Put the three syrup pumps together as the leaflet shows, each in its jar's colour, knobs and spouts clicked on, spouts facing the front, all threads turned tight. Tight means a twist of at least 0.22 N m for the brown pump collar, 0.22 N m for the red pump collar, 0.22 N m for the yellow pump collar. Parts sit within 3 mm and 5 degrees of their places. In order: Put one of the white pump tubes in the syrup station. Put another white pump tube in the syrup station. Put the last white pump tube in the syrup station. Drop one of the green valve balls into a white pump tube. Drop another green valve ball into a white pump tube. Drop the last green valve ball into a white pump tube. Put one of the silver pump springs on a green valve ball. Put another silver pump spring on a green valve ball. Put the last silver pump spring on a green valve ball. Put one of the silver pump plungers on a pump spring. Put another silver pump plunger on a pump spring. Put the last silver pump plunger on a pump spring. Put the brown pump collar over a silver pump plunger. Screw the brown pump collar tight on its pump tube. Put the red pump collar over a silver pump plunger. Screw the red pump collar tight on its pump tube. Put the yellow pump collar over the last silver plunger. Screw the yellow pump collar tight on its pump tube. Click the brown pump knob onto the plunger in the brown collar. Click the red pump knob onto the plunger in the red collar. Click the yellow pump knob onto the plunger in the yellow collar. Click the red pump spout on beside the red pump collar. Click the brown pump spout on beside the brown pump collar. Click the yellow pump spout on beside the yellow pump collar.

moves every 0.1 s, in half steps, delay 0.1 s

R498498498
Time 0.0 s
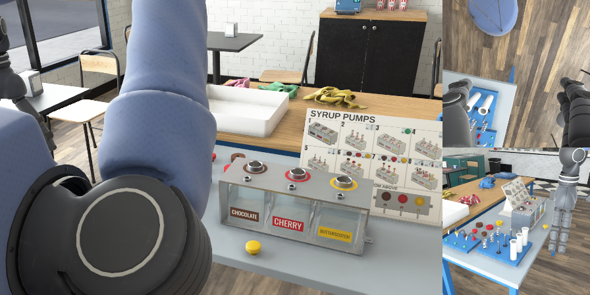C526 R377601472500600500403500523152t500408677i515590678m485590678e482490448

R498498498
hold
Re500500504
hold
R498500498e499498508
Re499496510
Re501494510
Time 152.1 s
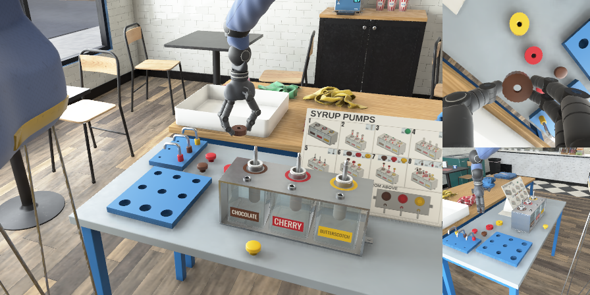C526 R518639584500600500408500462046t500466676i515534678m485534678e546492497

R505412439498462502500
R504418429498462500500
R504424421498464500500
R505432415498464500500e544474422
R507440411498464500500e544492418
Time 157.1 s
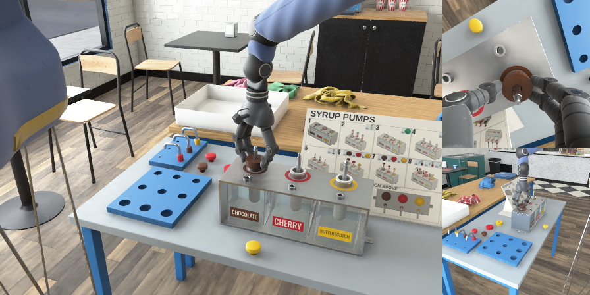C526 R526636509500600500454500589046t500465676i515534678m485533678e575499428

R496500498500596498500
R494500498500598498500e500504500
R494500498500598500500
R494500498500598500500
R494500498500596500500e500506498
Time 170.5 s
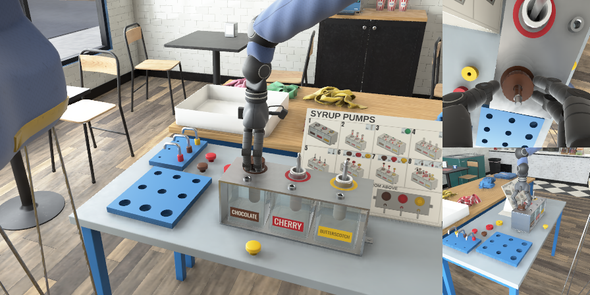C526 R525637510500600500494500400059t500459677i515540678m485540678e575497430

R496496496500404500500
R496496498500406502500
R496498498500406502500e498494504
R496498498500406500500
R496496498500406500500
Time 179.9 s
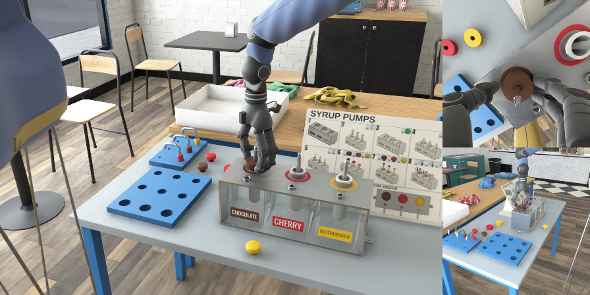C526 R525637510500600500548500412058t500459676i515539678m485540678e575497431

R498498498500504500500t500505500i500494500m500495500
R496496498500506500500t500505500i500499500m500495500
R496496500500512500500t500501500i500499500m500499500
R496498500500522500500t500507498i500493498m500495499e500498502
R498498500500546500500t500514496i500487497m500489497
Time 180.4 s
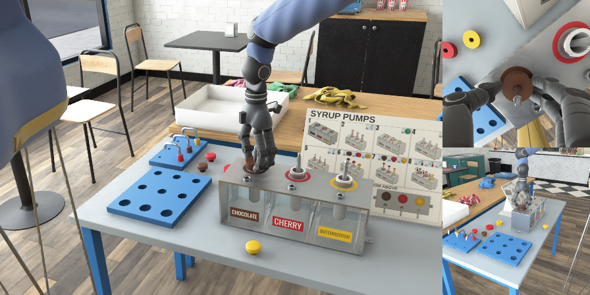C526 R525638510500600500541500409049t500464677i515536679m485536678e574497431

R498496500500570500500t500519494i500483495m500484496
R498496498500586500500i500483496e501504492
R498496498502594498500t500519495i500483496
R498496498500596498500m500485496
R498496498500596500500
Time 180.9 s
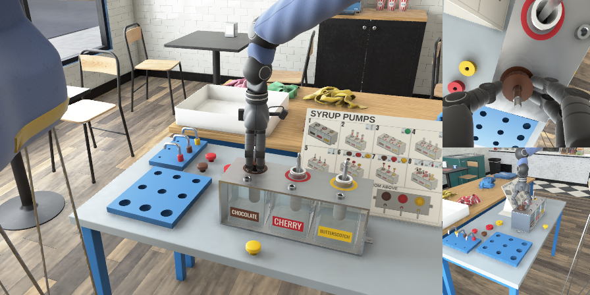C526 R525638510500600500471500404046t500466676i515534678m485534678e575498430

R498496500500596500500e502502494
R498496498500596498500
R498496498500596498500
R498496498500596500500
R498496498500596500500e501504492
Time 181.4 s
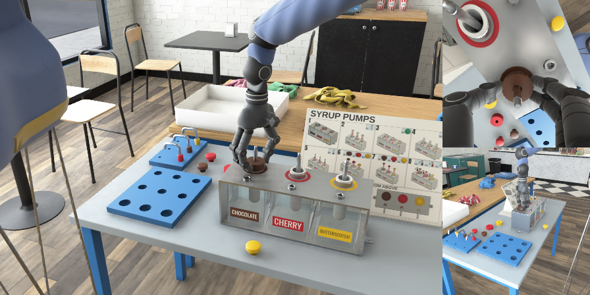C526 R526638509500600500407500464046t500466676i515534678m485534678e575500429

R498496498500596500500
R496496498500596498500
R496496498500596498500e502504494
R496496498500596500500
R496496498500596500500
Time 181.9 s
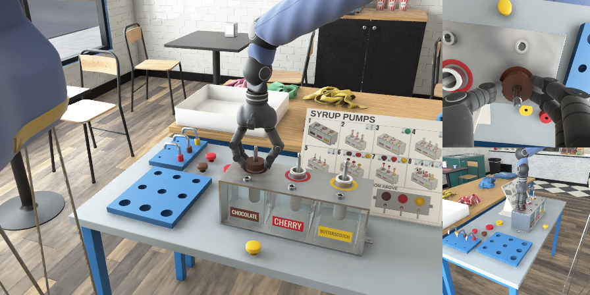C526 R526638509500600500414500550046t500465676i515534678m485533677e575501428

R496496498502598500500e500502494
R496496498502596498500
R496496498500584500500
R496496498500570500500
R496496498500556500500
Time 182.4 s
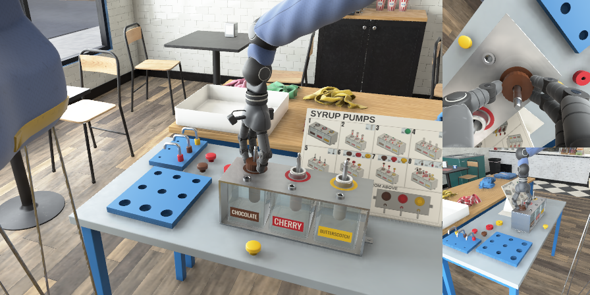C526 R526638509500600500480500598046t500465676i515534678m485533677e575502427

R496496498500544500500
R496496498500534500500
R496496498500526498500
R496496498500514498500
R496496498500506500500
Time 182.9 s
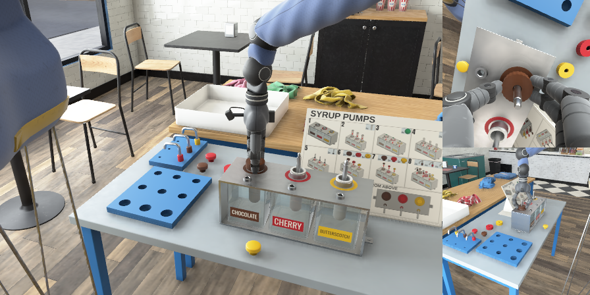C526 R525638509500600500513500599046t500465676i515533678m485534677e575503427

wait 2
R498494498t500511497i500492498m500492498
Rt500501500i500499500m500499500
Rt500499500i500501500m500501500
Rt500498500i500502500m500502500
Rt500497500i500503500m500503500
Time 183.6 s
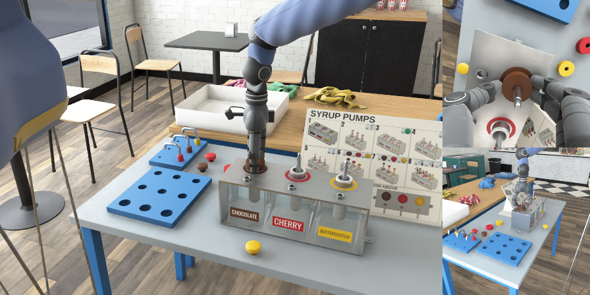C526 R525638509500600500514500599050t500463677i515535678m485536678e575503426

R498492498t500493500i500507500m500507500
R498476498t500489500i500511500m500510500e502490494
R498454500t500492500i500509500m500508500e503480490
R496428500e505474482
R496412500e504476478
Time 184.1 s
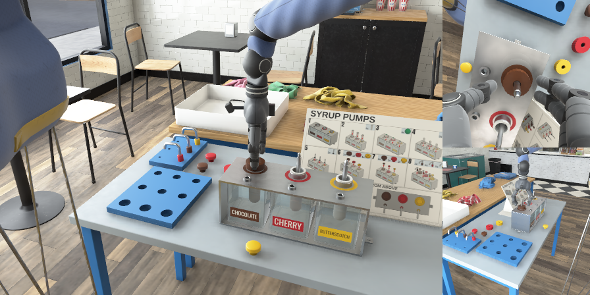C526 R525629509500600500515500599070t500453677i515546678m485546678e575499424

R495418508e503478488
R491438519e501482508
R485464543
R479490566
R476514582500492500500
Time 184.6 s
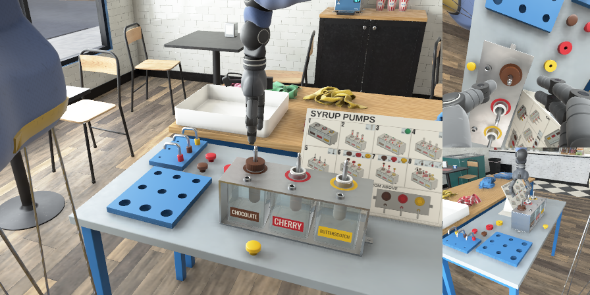C526 R523616518500600500515500599071t500453677i515546678m485546678e575496431

R473530584500480500500
R472538582500460500500e477516592
R474542580502442500500e475512588
R476546576502434500500
R476550574502432500500
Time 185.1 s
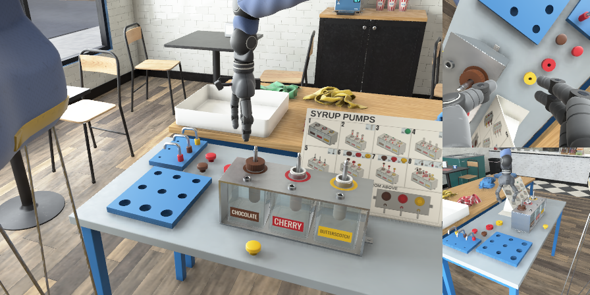C526 R517627541499600499475501597071t500453677i515546678m485546678e568500456

R476554572502430500500
R478556572504432500500e466520575
R479560568504432500500
R481564564502432500500
R480572556502432500500
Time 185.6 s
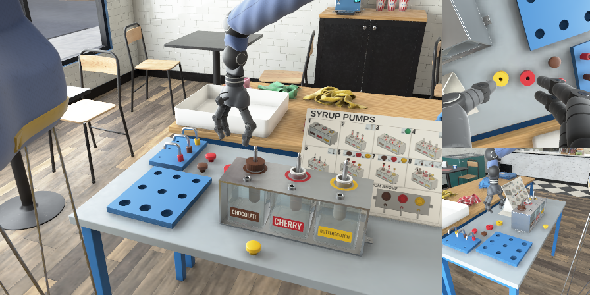C526 R511644560499600499421500562071t500453677i515546678m485546678e558506478

R484576547502432500500
R487580535502434500500e462532549
R492578523504440502500e465532543
R495562512504454500500e476526526
R498542502502472500500e483520517
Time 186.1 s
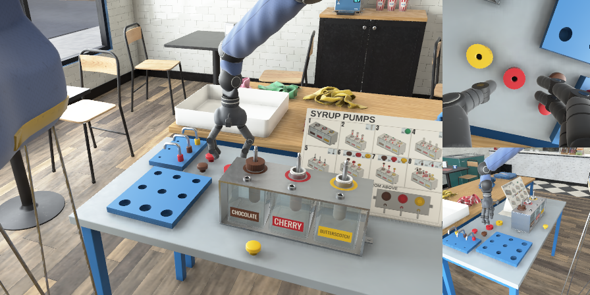C526 R509665569499600500401499510071t500453677i515547678m485546678e548514491

R498520498502488500500e492512507
R498504498502496500500e498508500
hold
hold
R502506498t500504500i500496500m500496500
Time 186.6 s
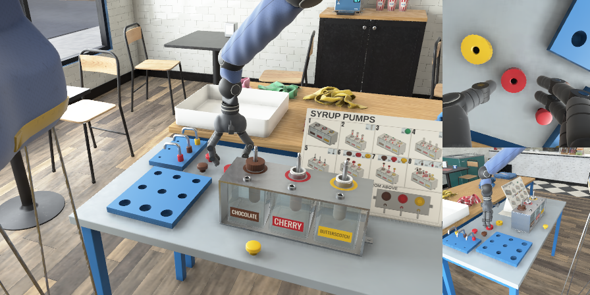C526 R509668569499600500400499504071t500453677i515547678m485546678e547516491

R506518498t500505500i500495500m500495500
R506526498t500505500i500495500
R504528500t500505500i500495500m500495500
R500524498t500505500i500495500m500495500
R498516498t500505500i500495500m500495500
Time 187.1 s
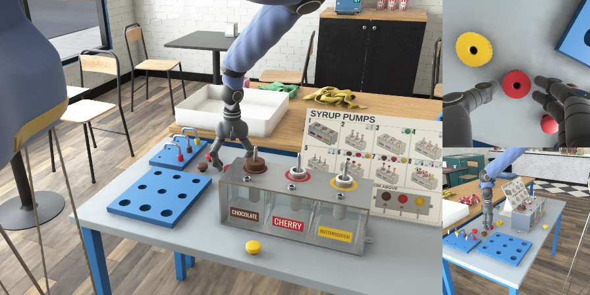C526 R510675569499600500400499504057t500460677i515540678m485540678e546520492

R498506498t500505500i500495500m500495500
R498500498t500505500i500495500m500495500
Rt500505500i500494500m500495500
Rt500504499i500497499m500498500
Rt500511497i500492498m500493498
Rt500519494i500487496m500487497
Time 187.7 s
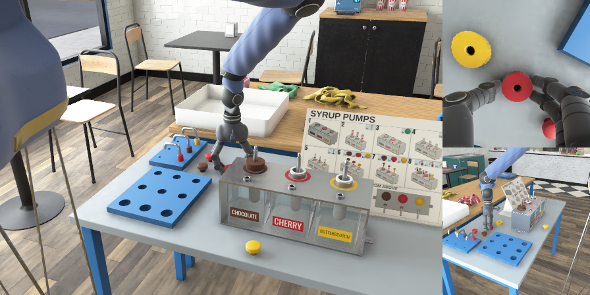C526 R510676569499600500400499504048t500464677i515535678m485535678e545521492

Rt500520494i500485496m500485496
Rt500520494i500484496m500485496
R498492498
R498474498500494500500
R498450498500486500500
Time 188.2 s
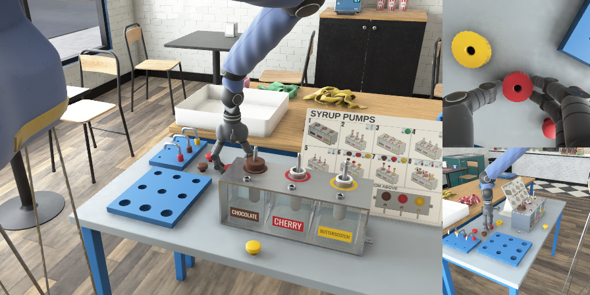C526 R510674569499600500400499503046t500466676i515535678m485534678e546520492

R502424496500478500500e516450495
R503406490500470500500e519436492
R507396485500464500500
R510396479498462500500
R516400471498464500500
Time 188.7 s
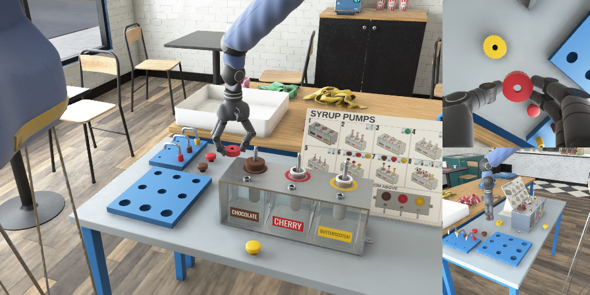C526 R512651566499600501403499475046t500466676i515535678m485534678e553503486

R519404464498464500500e529438462
R527410456498464500500e530440453
R530414447498464500500e533448441
R533420439498464500500e535450433
R537430433498464500500
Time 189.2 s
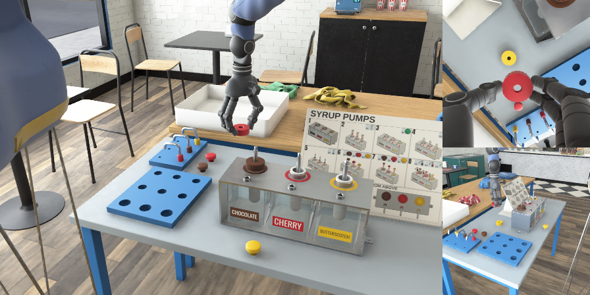C526 R520628554499600500417500444046t500466676i515535678m485534678e563487470

R543438428498464500500
R544450422498464500500
R546456420498464500500e533504403
R548460418498464500500e532510395
R550466416498464500500
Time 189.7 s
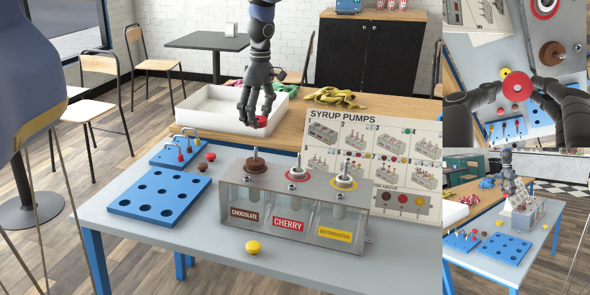C526 R532615533499600500441499419046t500466676i515535678m485534678e572483444

R550470416500464498500
R549476414498464498500
R549478414498464500500
R552486416498464500500
R549498414498464500500
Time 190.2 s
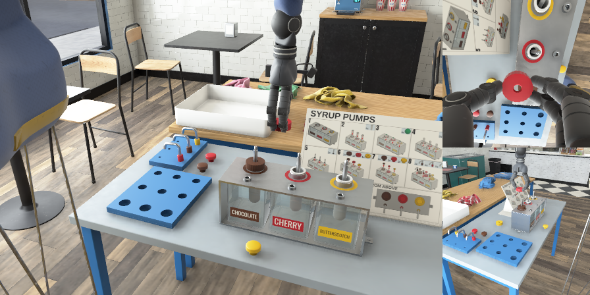C526 R547609510500600499472499404046t500466676i515535678m485534678e576485415

R540514427500468500500
R532530443500472500500
R517538467498480498500
R507536485498486498500
R500520496
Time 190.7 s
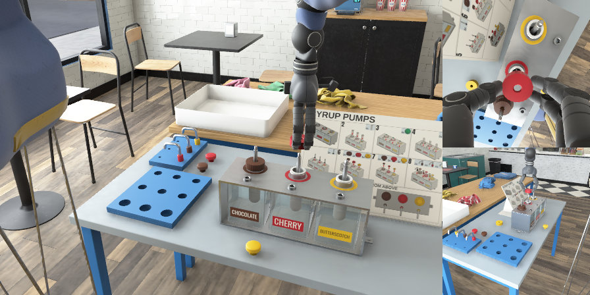C526 R554617498500600499495499400046t500466676i515535678m485534678e576489403

hold
R496496498502500500500
hold
hold
R496504498
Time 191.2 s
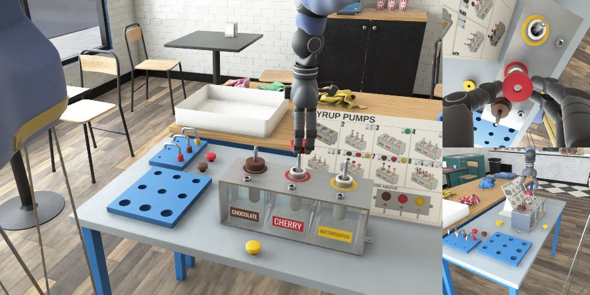C526 R554618497500600499496499400046t500466676i515535678m485534678e576489402

R496512500502500500500
R496520500
R496526500
R496532500
R498536498
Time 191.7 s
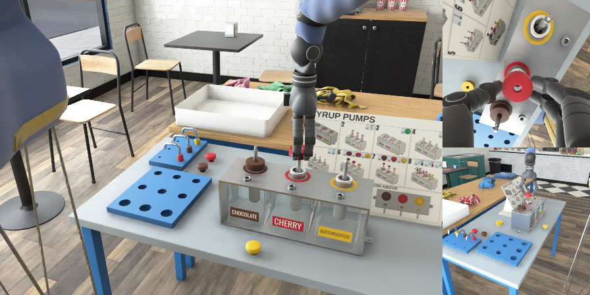C526 R554625498500600500496500400046t500466676i515535678m485534678e576490404

R498542498
R496546498e499520514
R498536498e500520506
R498520498e500514500
R498506498
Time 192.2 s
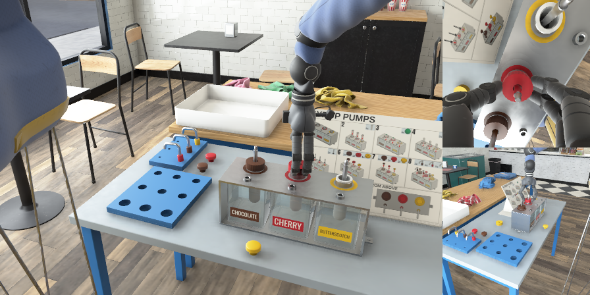C526 R554636498500600500496500400046t500466676i515535678m485534678e576494408

hold
hold
R498498500500540500500
R500498500500580500500
R500498498500596498500
